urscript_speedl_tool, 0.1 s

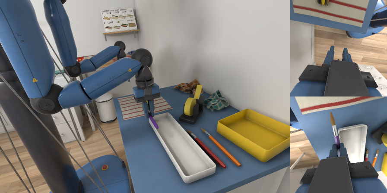R -15 322 519, 3 100 0, 96 -3 29, 12. L -166 315 967, 4 99 -17, -96 -1 -28, 29. Base. Camera 397, -4 42 91, 100 10 0

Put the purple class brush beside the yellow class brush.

speedl(in_tool([0.227, 0.064, -0.008, 0.06, 0.01, 0.03]), a=5) # right
rq_move(235) # right
speedl(in_tool([0.000, 0.000, 0.000, 0.00, 0.00, 0.00]), a=5) # left
rq_move(176) # left
set_base([0.000, 0.000, 0.00])
